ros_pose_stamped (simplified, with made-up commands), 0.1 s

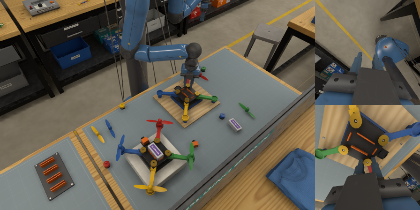R 288 -176 882, 0 0 -100, -98 -19 0, 24. L 191 480 910, 0 0 -100, 18 -98 0, 33. Base. Camera 437 -993 1720, -23 58 -78, 93 38 0
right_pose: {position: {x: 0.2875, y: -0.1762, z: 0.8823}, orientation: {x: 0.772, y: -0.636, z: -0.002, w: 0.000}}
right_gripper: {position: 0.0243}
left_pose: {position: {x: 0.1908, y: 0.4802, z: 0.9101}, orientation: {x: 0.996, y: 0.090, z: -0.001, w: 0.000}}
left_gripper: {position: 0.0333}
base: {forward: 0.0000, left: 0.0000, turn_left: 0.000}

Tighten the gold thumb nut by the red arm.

right_pose: {position: {x: 0.2873, y: -0.1764, z: 0.8830}, orientation: {x: 0.739, y: -0.674, z: -0.002, w: 0.000}}
right_gripper: {position: 0.0154}
left_pose: {position: {x: 0.1907, y: 0.4802, z: 0.9101}, orientation: {x: 0.996, y: 0.090, z: -0.001, w: 0.000}}
base: {forward: 0.0000, left: 0.0001, turn_left: 0.000}
